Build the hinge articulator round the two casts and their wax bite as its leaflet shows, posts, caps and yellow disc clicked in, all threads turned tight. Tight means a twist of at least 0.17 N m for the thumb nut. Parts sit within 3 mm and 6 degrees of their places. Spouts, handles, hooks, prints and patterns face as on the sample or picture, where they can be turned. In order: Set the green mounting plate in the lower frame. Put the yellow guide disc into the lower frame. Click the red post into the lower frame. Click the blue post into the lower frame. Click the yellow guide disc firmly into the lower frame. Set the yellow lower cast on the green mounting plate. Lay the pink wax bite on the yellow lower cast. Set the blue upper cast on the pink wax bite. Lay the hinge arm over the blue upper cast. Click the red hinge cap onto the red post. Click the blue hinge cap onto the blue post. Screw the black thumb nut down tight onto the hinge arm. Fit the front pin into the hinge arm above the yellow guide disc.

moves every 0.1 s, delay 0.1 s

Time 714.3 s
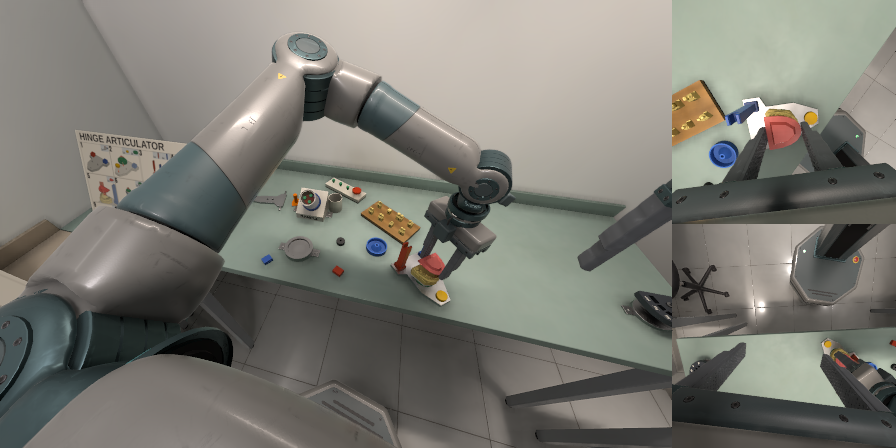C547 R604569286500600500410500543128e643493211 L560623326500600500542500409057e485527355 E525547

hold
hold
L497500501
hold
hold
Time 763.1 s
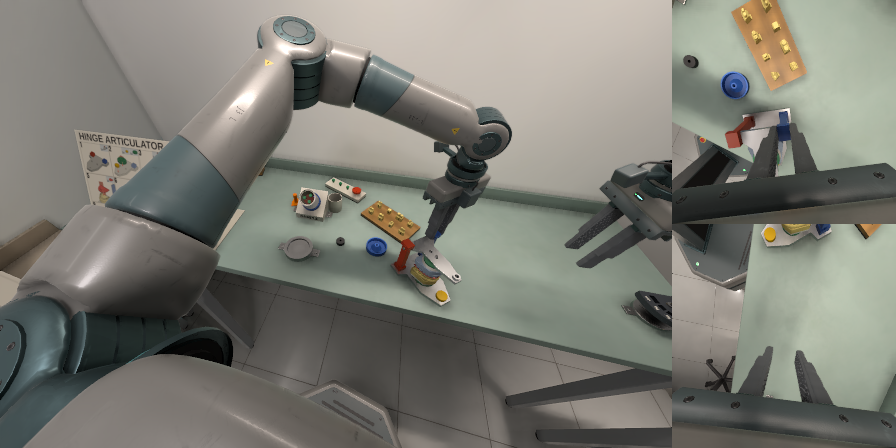C547 R629601318500600501518500598038e650515237 L563613344500600500590500543033e481522354 E525547

R498499499 L498499500
L498498500
L499491500
L496483500
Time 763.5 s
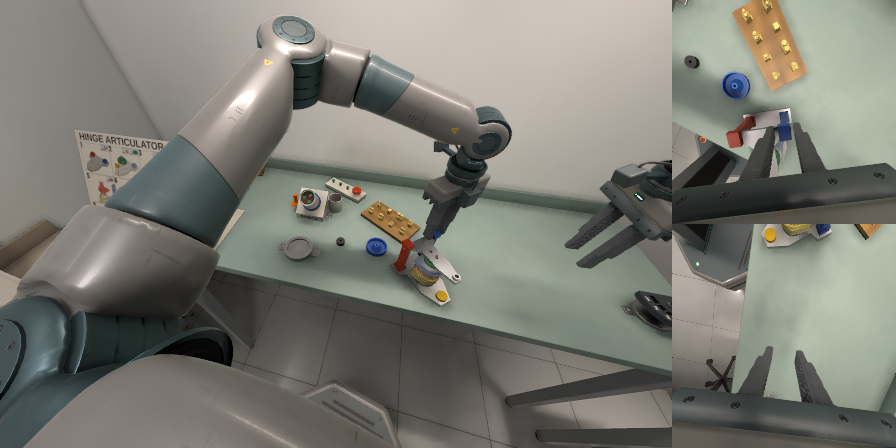C547 R629601318500600501518499598038e650515237 L563612344500600500590500543032e481522354 E525547

L482478503500499500500
L465479507500498500510
L447487512500496500500
L437498515500495500500
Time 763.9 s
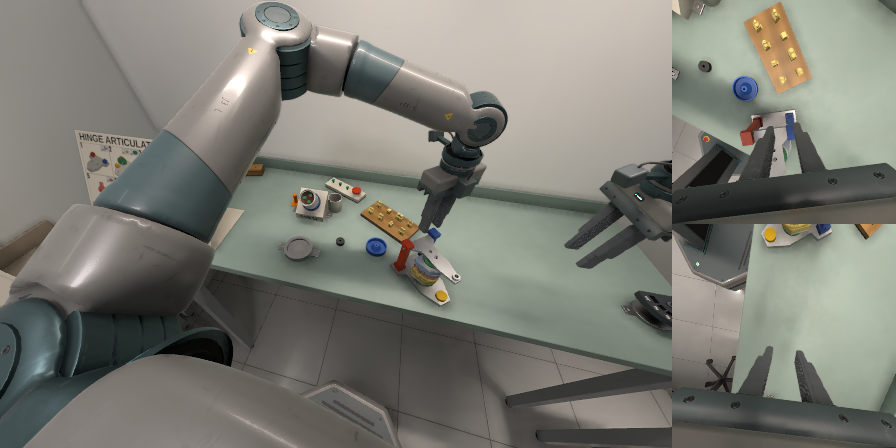C547 R629601318500600501518499598038e650515237 L552606347500600500589500545042e472517356 E525547

L432508517500494500500
L431514517500494500500
L431518516499494500500
L432521515499494500500e437511505
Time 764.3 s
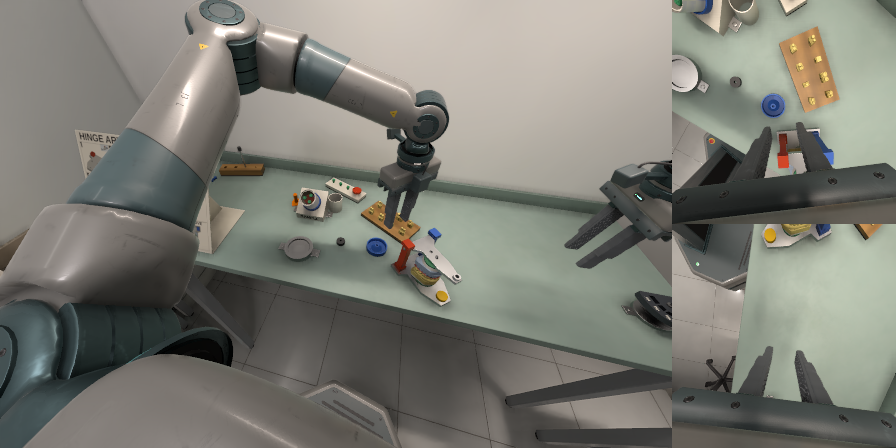C547 R629601318500600501518500598038e650515237 L533609352501600500587499550042e451519359 E525547

L432524515500494501500
L433525515500494501500
L438527514500495501500
L446529512500496500500
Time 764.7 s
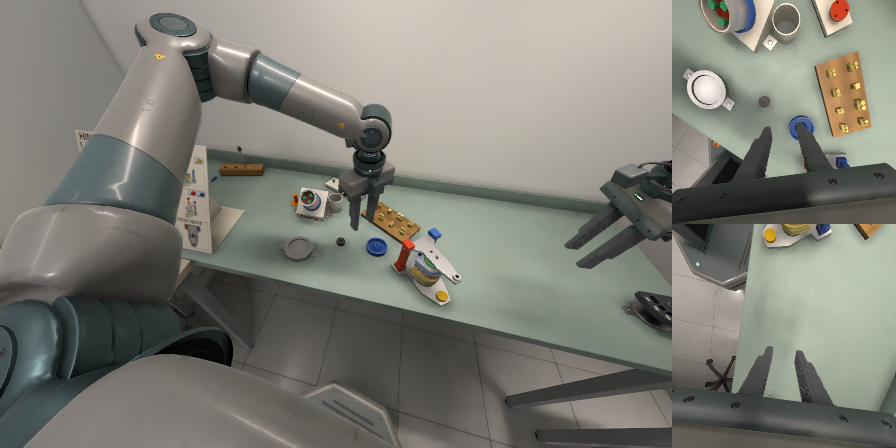C547 R629601318500600501518499598038e650515237 L510619358500600500583500556042e431523360 E525547

L462527509500497500500
L478523504
L491515501
hold
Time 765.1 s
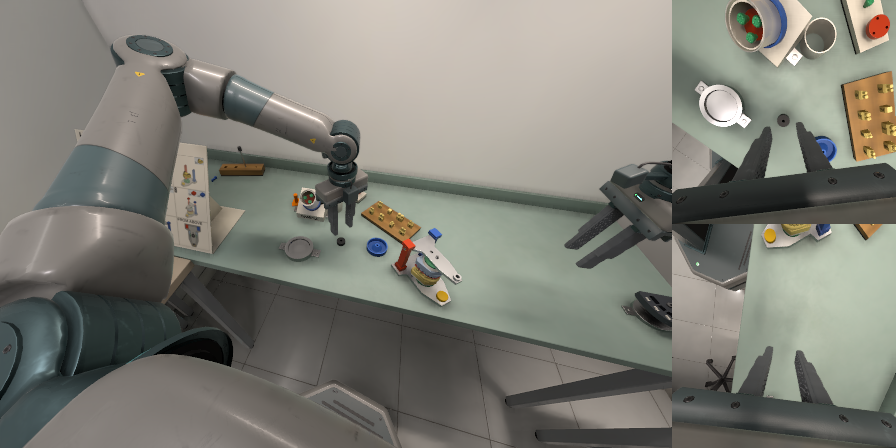C547 R629601318500600501518500598038e651515237 L503626359501600500582500558042e422529359 E525547

hold
hold
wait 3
L501499499
hold
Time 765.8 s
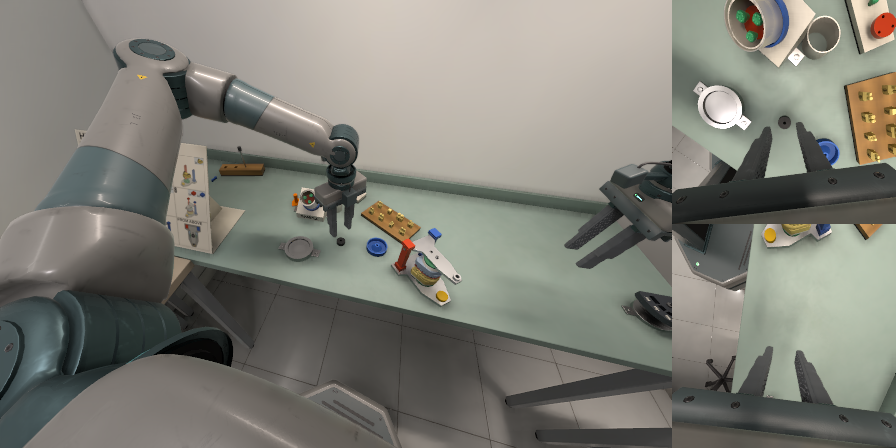C547 R629601318500600501518500598038e650515237 L502626359500600500582500558042e422529360 E525547

hold
hold
hold
L499508499
L499517499
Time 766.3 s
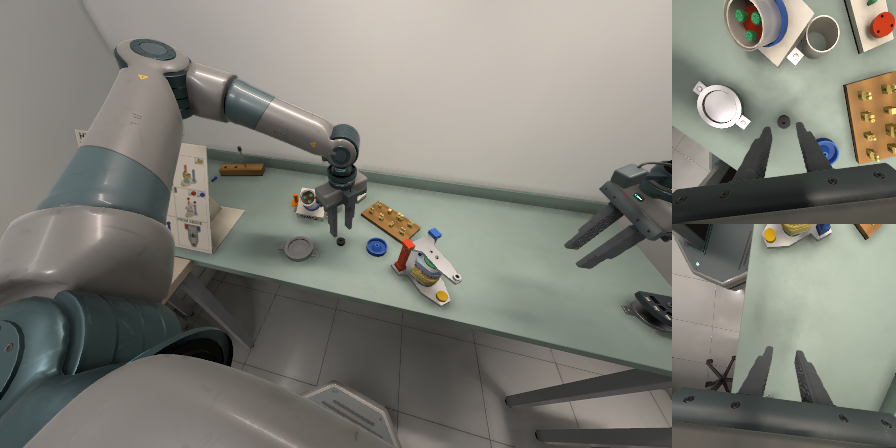C547 R629601318500600501518500598038e650515237 L503627359500600500582500558042e423529360 E525547

L499528499e509515505
L500533499e511516505
L500530499e510516505
L499523499
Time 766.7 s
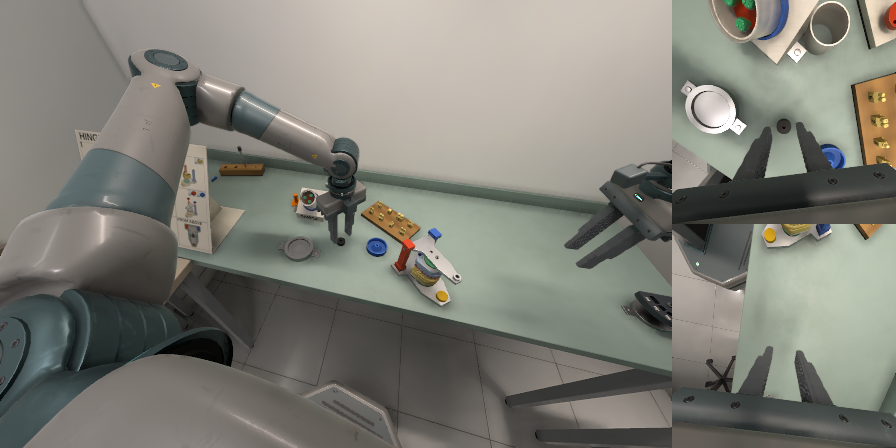C547 R629601318500600500518500598038e650515237 L503636359500600500582500558042e425533361 E525547

hold
L499505499
hold
hold
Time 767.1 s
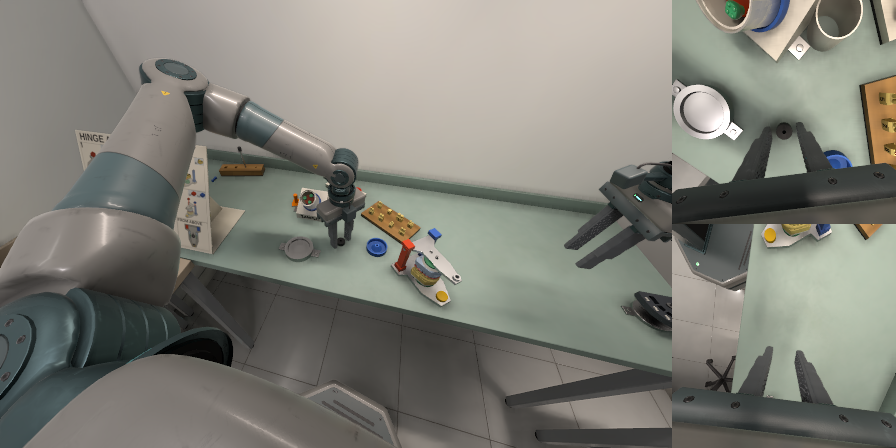C547 R629601318500600501518500598038e650515237 L503640359500600500582500558042e425536362 E525547

L500500499500500500460
L499500499500500500460
L499499499500500500472
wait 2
L500499500
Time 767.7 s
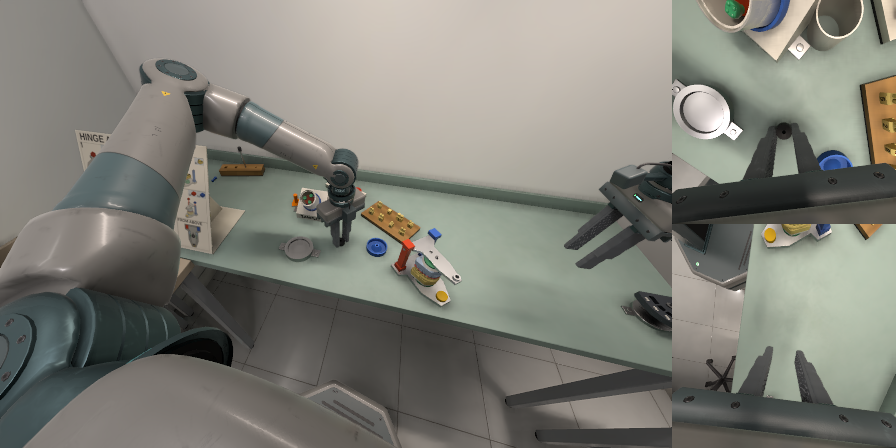C547 R629601318500600501518500598038e650515237 L503640359500600500582500558026e425536362 E525547

hold
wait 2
L499491499
L501482498
L508467494
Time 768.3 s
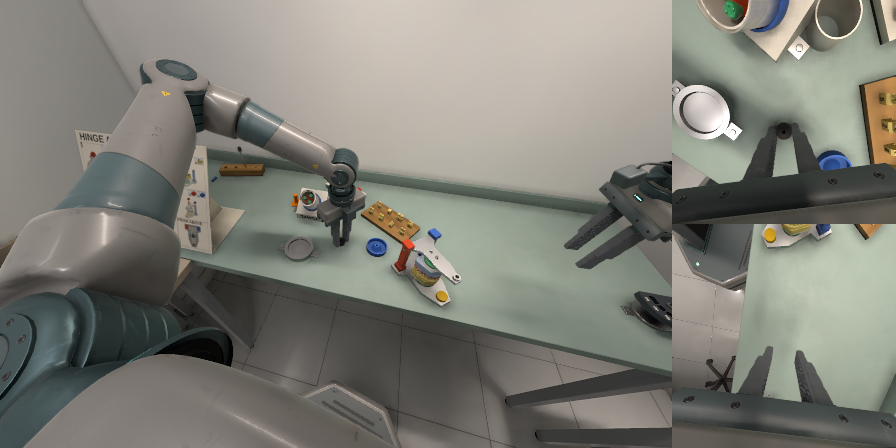C547 R629601318500600500518500598038e650515237 L503639359500600500582500558026e425535361 E525547

L517456488
L529450482e526468497
L538450476e537467497
L546453473
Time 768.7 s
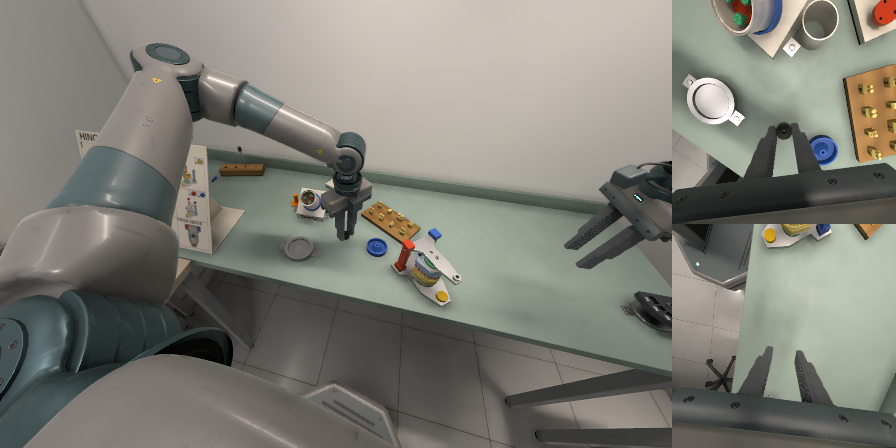C547 R629601318500600500518500598038e651515237 L509625356501600500581499558026e431526360 E525547

L549457470
L552460469
L553463468500500500500
L555466467
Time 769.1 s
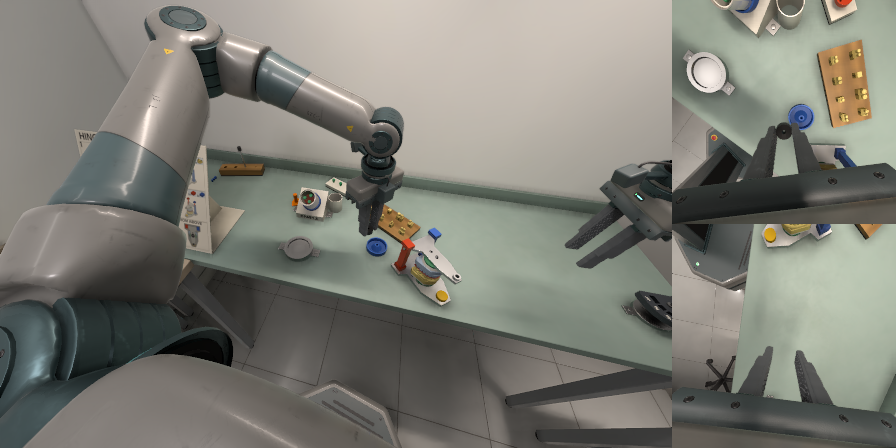C547 R629601318500600500518500598038e650515237 L527610345500600500582500558026e447517359 E525547

L556469466
L556472465
L557474465e559485483
L555480467e557488482
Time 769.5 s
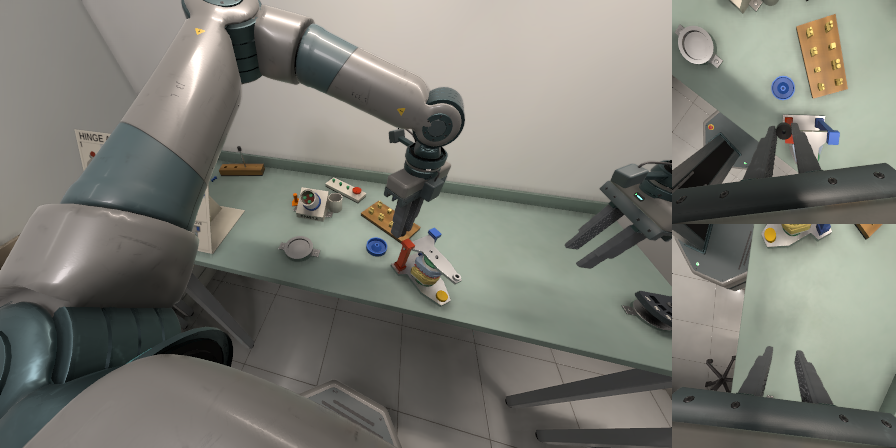C547 R629601318500600500518500598038e650515237 L545601335499600500582500558026e466511355 E525547

L550486470
L535498478
L520507487
L508509494
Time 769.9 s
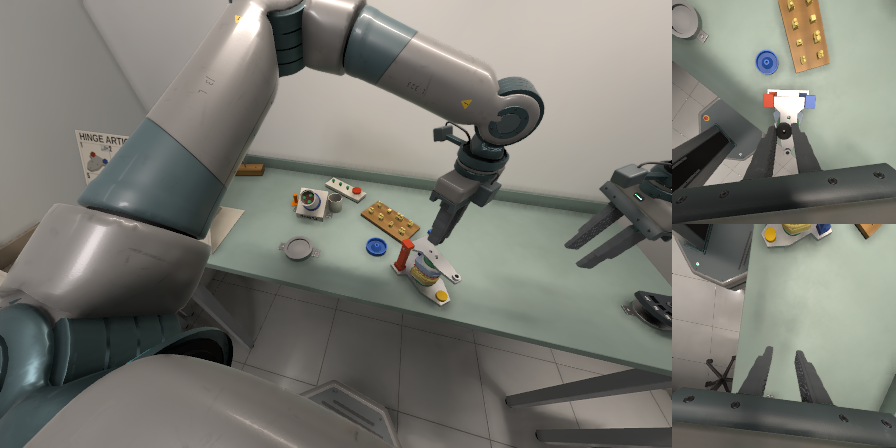C547 R629601318500600501518499598038e650515238 L559599327499600500582500558026e480509350 E525547

hold
hold
hold
hold
